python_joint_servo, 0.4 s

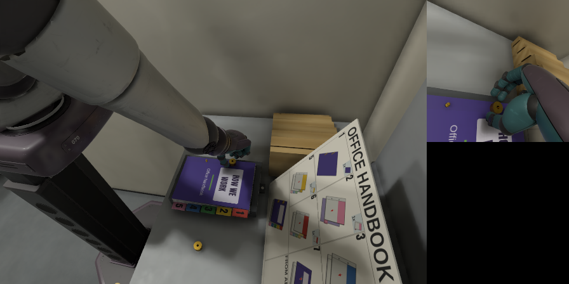R joints 25 67 32 116 122 8 159, 420 137 65, -3 0 -100, 39 92 -1, 26, tips 14 26 124, 23 67 125, 7 67 125, -10 40 66, -22 39 60. Torso joints 805. Base. Camera 535 -267 586, -25 64 -72, 97 22 -13
arm.servo_j([0.445, 1.162, 0.557, 2.016, 2.125, 0.146, 2.771])
arm.gripper.move(0.026)
arm.move_thumb(0.014, 0.026, 0.124)
arm.move_index(0.023, 0.067, 0.125)
arm.move_middle(0.007, 0.067, 0.125)
arm.move_ring(-0.010, 0.040, 0.066)
arm.move_little(-0.022, 0.039, 0.060)
torso.move(0.805)
base.move(0.000, 0.000, 0.000)

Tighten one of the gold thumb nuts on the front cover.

arm.servo_j([0.797, 1.557, 1.048, 1.841, 2.054, -0.585, 2.147])
arm.gripper.move(0.027)
arm.move_thumb(0.015, 0.026, 0.124)
arm.move_index(0.023, 0.068, 0.125)
arm.move_middle(0.007, 0.068, 0.126)
arm.move_little(-0.021, 0.040, 0.060)
